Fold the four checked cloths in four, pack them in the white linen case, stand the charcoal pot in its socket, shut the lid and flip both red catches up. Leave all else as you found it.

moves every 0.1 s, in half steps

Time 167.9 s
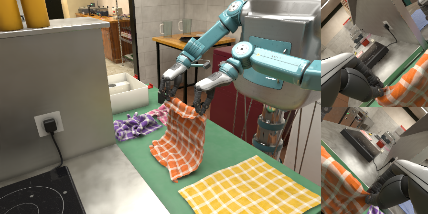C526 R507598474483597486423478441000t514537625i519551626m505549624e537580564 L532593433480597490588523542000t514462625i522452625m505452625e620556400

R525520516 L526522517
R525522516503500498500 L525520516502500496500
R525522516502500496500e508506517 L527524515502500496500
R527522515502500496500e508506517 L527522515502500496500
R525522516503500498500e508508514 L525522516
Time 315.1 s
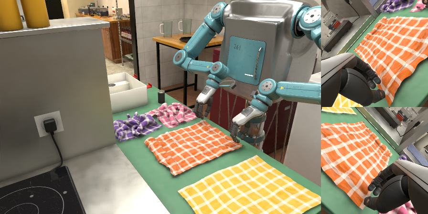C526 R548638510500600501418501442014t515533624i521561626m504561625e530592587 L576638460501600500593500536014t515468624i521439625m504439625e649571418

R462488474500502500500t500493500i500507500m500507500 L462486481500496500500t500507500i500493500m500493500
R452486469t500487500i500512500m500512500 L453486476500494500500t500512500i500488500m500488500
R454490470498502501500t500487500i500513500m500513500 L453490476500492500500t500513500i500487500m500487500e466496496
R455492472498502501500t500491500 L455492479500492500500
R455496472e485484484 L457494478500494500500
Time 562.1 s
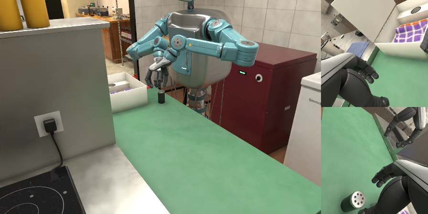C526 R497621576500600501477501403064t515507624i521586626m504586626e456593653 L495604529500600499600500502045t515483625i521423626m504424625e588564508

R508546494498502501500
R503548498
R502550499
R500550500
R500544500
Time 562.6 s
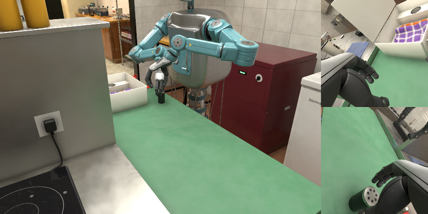C526 R498634575499600500477500403064t515507624i521586626m504586626e459599656 L495604529500600499600500502045t515483625i521423626m504424625e588564508

R500528500
R500510500
R498502501
hold
hold
Rt500506500i500496500m500495500
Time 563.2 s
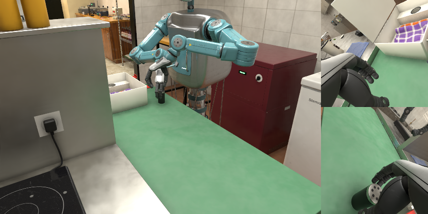C526 R498636575499600500477500403064t515507624i521586626m504586626e460600657 L495604529500600499600500502045t515483625i521423626m504424625e588564508

hold
Rt500506500i500496500m500495500
Rt500505500i500495500m500495500
Rt500504500m500495500
Rt500504500i500495500m500494500
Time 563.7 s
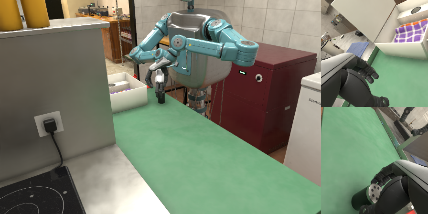C526 R498636575499600500477500403049t515515624i521579626m504578626e460600657 L495604529500600499600500502045t515483625i521423626m504424625e588564508

Rt500504500i500495500m500494500
Rt500504500i500494500m500494500
Rt500504500i500494500m500494500
Rt500504500i500494500m500494500
Rt500504500i500494500m500494500
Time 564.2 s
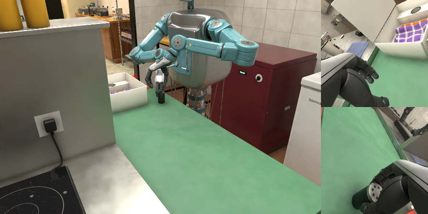C526 R498636575499600500477500403036t515520624i521571626m504570626e460600657 L495604529500600499600500502045t515483625i521423626m504424625e588564508

Rt500502499i500498499m500499499
Rt501508499i500496499m500499499
Rt501514497i500493498m500497498
hold
Rt501514497i500491498m500495498
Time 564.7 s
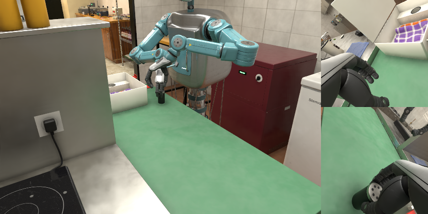C526 R498636575499600500477500403033t515521624i521570625m504569625e460600657 L495604529500600499600500502045t515483625i521423626m504424625e588564508

hold
hold
hold
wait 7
R500472500e491484492
R500444500e486472483 L497500500
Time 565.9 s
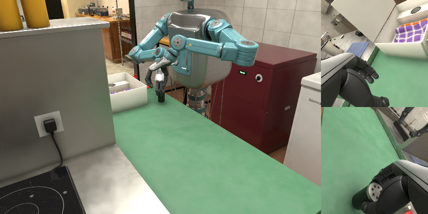C526 R498632575499600500477500403033t515522624i522570625m504569625e459599657 L495604529500600499600500502045t515483625i521423626m504424625e588564508

R497432500499502498500 L496500501
R496434501 L496500501501500502500
R492434503 L494500502
R488434504 L493500501500498500500
R480432510 L490500503500496500500
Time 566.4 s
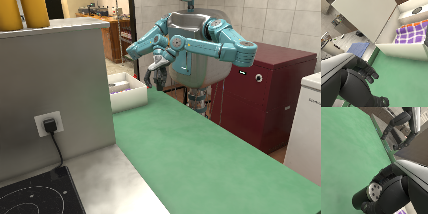C526 R496615576500600500476500403033t515522624i522570625m504569625e456592652 L493604529500600500600500503045t515483625i521423626m504424625e586565508

R473430514 L488500504
R466438519 L485500507500498500500
R465450523e466456519 L483500508500496500500
R461470525e462454533 L482500509500496500500
R459484525502502499500e469468538 L479500512501496502500
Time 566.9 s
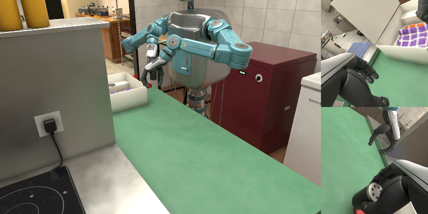C526 R486602582500600500476500403033t515522624i522570625m504569625e448582656 L489604531500600500600500506045t515483625i521423626m504424625e581567507

R457494529502504499500 L474500515500494503500
R454498532500506500500 L471500518500494503500
R449500535500506500500 L465498523500494503500
R446500538501506502500 L460500527500494503500
R444500539501506502500 L456500532498494504500
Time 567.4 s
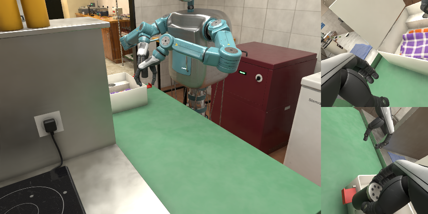C526 R473601591500600500471500404033t515522624i522570625m504569625e443580670 L479604537497600500599503512045t515483625i521423626m504424625e571571508

R444500542500506500500 L455500533498494504500
R443500545500506500500e496504567 L452500536500494503500
R441498544500506500500e498502565 L450500537500494503500
R444500542 L452500536500494503500
R444500539500504500500 L452500536500494503500
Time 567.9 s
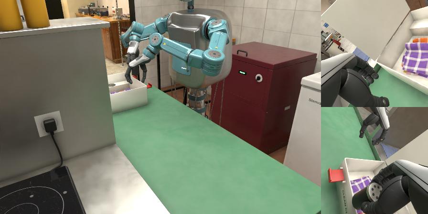C526 R458601602500600500467500406033t515522624i522570625m504569625e442580687 L467604546495600499598505517045t515483625i521423626m504424625e555575512

R447500539501506502500t500513498i499490498m501495499 L452500536498494504500
R449500538501508502500 L453502537498492504500
R450500537500508500500 L450506540499490506500
R449500538500506500500 L445508543501490504500e439506536
R447502539500506500500 L442514549500490503500e435504541
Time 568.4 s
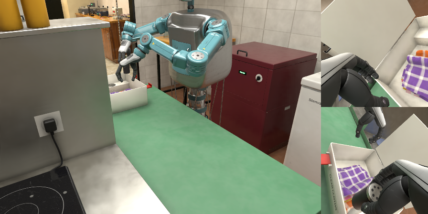C526 R444601612500600500461500408033t515521624i521569625m504568625e443578701 L453606557492600498596509525045t515483625i521423626m504424625e539577519

R448502541500506500500 L440516550498490504500
R450502540500508500500 L442522549498490504500
R452502536500508500500 L445524546498490504500
R456502532500508500500 L449526542498490504500
R461502528500506500500 L456528537498490504500
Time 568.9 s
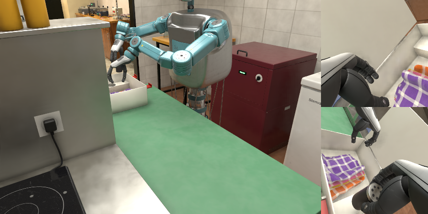C526 R432602621500600500455500411033t515521624i521569625m504568625e446575712 L438612569489599495593512534045t515483625i521423626m504424625e524580533

R470502524500506500500 L467532529499490506500
R478500517500506500500 L478534520499490506500
R485500510 L486538511
R489500506501502502500t502514497i499491498 L492546506e499514511
R494500502 L495556504
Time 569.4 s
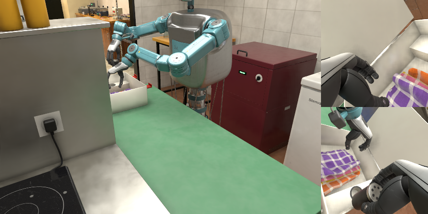C526 R427602625500600500452500412033t515521624i521569626m504568625e447574715 L433622573487599494591514539045t515483625i521423626m504424625e520584540

R495500504 L497564502
R497500502 L498572501
R497500502 L498570501500500500500
L500546500
hold
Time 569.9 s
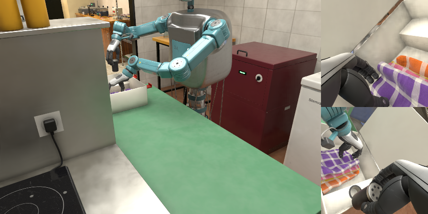C526 R426602625500600500452500412033t515521624i521570626m504568625e447574716 L432637573487599494591514539045t515483625i521423626m504424625e522591543

hold
hold
hold
L497500502
L495500507
L495500509
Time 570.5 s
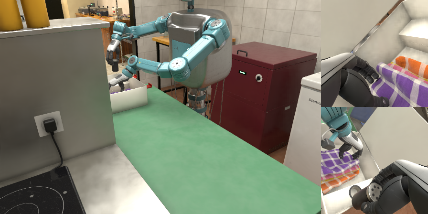C526 R426602625500600500452500412033t515521624i521570626m504568625e447574716 L432637574487599494591514539045t515483625i521423626m504424625e522591544

L495500509
L492500509
L492500509
L493500511
L493502508
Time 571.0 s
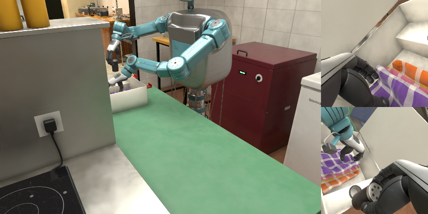C526 R426602625500600500452500412033t515521624i521570626m504568625e447574716 L430637576487599494591514539045t515483625i521423626m504424625e520591547

L493502508
L493500511
L493500511
L492500509
L492502509
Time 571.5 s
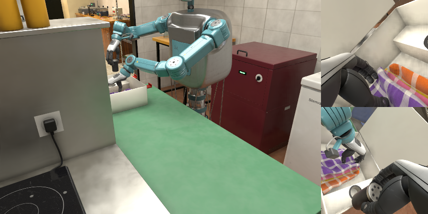C526 R426602625500600500452500412033t515521624i521570626m504568625e447574716 L428638579487599494591514539045t515483625i521423626m504424625e518591549

L492500509e491492507
L493502508
L493500508
L495502509
L492500509
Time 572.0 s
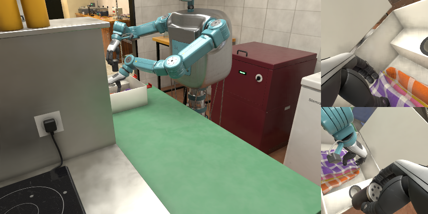C526 R426602625500600500452500412033t515521624i521570626m504568625e447574716 L426638581487599494591514539045t515483625i521423626m504424625e516590552

L492500509
L492500509
L492502509
L492502509
L492502509
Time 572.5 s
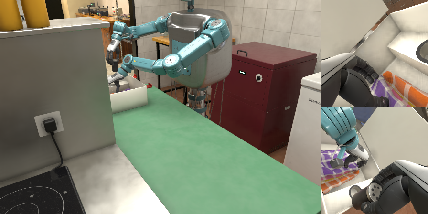C526 R426602625500600500452500412033t515521624i521570626m504568625e447574716 L424638583487599494591514539045t515483625i521423626m504424625e514590555

L492502509
L492502509e492492509
L493502508e491490507
L493502508e492492506
Le497496505
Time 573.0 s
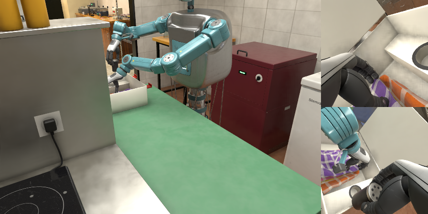C526 R426602625500600500452500412033t515521624i521570626m504568625e447574716 L422639585487599494591514539045t515483625i521423626m504424625e512588557

hold
hold
hold
hold
R499500498499500498500 L500474500e493476488
R500500497499502498500 L502450499e486454476
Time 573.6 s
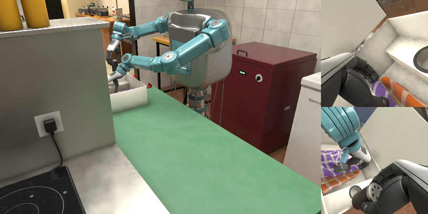C526 R426602625500600500451500413033t515521624i521570626m504568625e447574716 L422635586487599494591514539045t515483625i521423626m504424625e512586557

R500498497 L502442499e487456477
R499500498500502500500 L505448496502500499500e494470482
R498500497500502500500 L508450497502502499500
R498500497500504500500 L509452493502506499500
R496500495500504500500 L516456488500508497500
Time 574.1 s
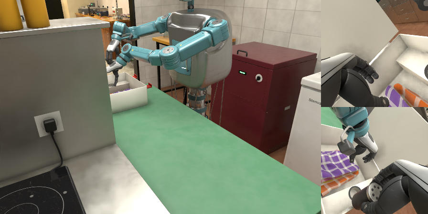C526 R425602624501600500449500414033t515521624i521570626m504568625e447574715 L424622584488599495592513537045t515483625i521423626m504424625e511578551

R496500495500506500500 L521456481500510497500
R498500494500506500500 L527456473500510497500
R498500494500504500500 L532460470500510497500
R497502492500504500500 L535462467502510499500
R497502492500506500500 L537466466500510497500e529480449
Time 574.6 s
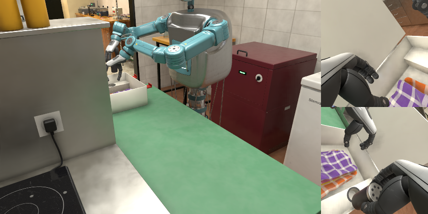C526 R425603623501600500445500416033t515521624i521570626m504568625e446575713 L432611577489599497595512528045t515483625i521423626m504424625e516574539

R497502492 L538470467500510497500
R497500492500504500500 L538474467500510497500
R494502492500506500500 L538476467500508497500
R495502491501508502500 L538480467500508497500
R494504489501510502500 L538482467502508499500
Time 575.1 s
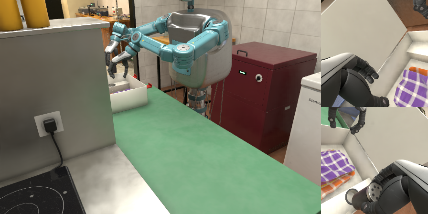C526 R423603621500600500440500420033t515521624i521570626m504568625e445576710 L442605569490599498597510520045t515483625i521423626m504424625e525571528

R493504488500510500500 L540484466502508499500
R493506488500508500500 L541486465500508497500
R493506488500508500500 L543486464500508497500e546486464
R493508488500508500500 L543486464500508497500e548484464
R493508488500508500500 L544488463500508497500
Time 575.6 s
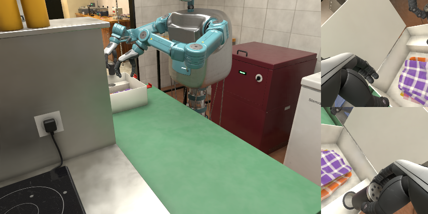C526 R421605617501600500434500425033t515521624i521570626m504568625e444578706 L453601559491600499599509512045t515483625i521423626m504424625e537568518

R493510488500508500500 L544488463499506498500
R493510488500510500500 L541488462500506500500
R494512489500510500500 L540490463502508499500
R494514489500508500500 L540490463500508497500
R495516491498508501500 L537490466500508497500
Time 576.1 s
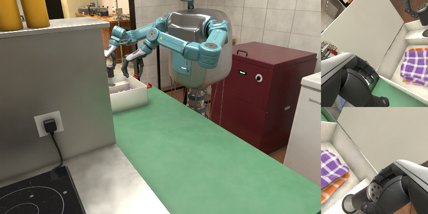C526 R420608614501600500428501430033t515521624i521570626m504568625e444580702 L464598549492600500600508506045t515483625i521423626m504424625e551566511

R497518492498508501500 L534492466500508497500
R496524495500508500500 L532494467502506499500
R498534497500506500500 L528492468500506500500
R498548497500506500500 L526494469500506500500
R499556498t500514497m500496499 L523494471500506500500
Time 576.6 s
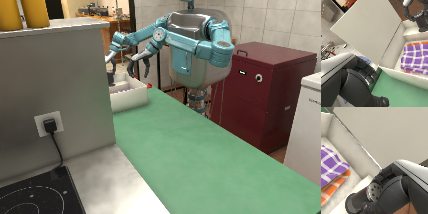C526 R419618613501600500424500435033t515521624i521570626m504568625e445584701 L472596541493600501600507500045t515483625i521423626m504424625e563564508

R502538499500502500500 L515496483
L505498493
hold
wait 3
R498498501
hold
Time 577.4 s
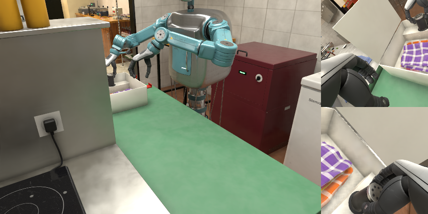C526 R419621613501600500424500435033t515521624i521570626m504569626e446586701 L474596540493600501600507499045t515483625i521423626m504424625e565564507

hold
hold
R498502501
R500504503501502502500
hold
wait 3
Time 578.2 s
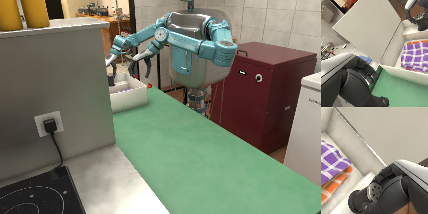C526 R419621614500600500423500436033t515521624i521570626m504569626e446586701 L474596540493600501600507499045t515483625i521423626m504424625e565564507

R500500500t502514497
R500504500
R500510500
R500512500
R500512500500498500500e500498503
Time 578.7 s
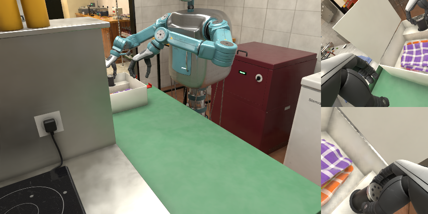C526 R419623613500600500423500436033t515521624i521570626m504569626e447586701 L474596540493600501600507499045t515483625i521423626m504424625e565564507

R500512500
R500510500
R500512500
R500512500
R502512499
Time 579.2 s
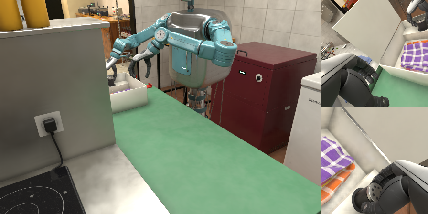C526 R419627613500600500424500435033t515521624i521570626m504569626e447587702 L474596540493600501600507499045t515483625i521423626m504424625e565564507

R502510499
R500510500
R500510500
R501514502
R500500500
